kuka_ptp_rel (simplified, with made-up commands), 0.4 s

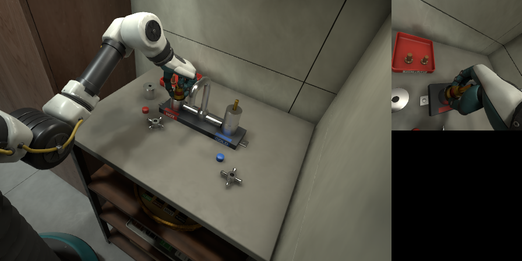R joints 38 -2 81 -25 -87 36, 602 -282 77, 0 1 -100, 76 -65 0, 25, tips 15 27 124, 24 67 125, 5 68 125, -10 41 57, -22 41 51. Torso joints 353. Base. Camera 73 -540 500, 68 23 -70, 43 -90 11

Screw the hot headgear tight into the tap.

PTP_REL {A1 6.33, A2 -2.72, A3 -13.53, A4 -11.83, A5 -7.75, A6 26.37}
GRIP(12.1)
SET_thumb({thumb_x -1.9, thumb_y -21.6, thumb_z 7.2})
SET_index({index_x 2.1, index_y 11.8, index_z 2.9})
SET_middle({middle_x 0.0, middle_y 12.2, middle_z 4.7})
SET_ring({ring_x 0.2, ring_y 0.0, ring_z -0.7})
